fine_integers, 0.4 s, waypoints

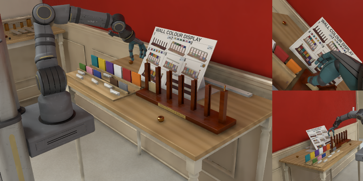R 517 35 966, 1 1 -100, 100 0 1, 40, tips 13 13 105, 18 65 106, 3 66 105. Base. Camera -407 -1139 1461, 56 72 -41, 78 -63 -5
51681,3520,96602,-22249,-22141,-246,3984,1261,1295,10469,1829,6502,10591,300,6576,10549,0,0,0

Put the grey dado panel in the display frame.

45727,6356,86669,-22247,-22117,-71,3982,1283,1221,10457,1826,6508,10589,305,6514,10546,8,16,-1
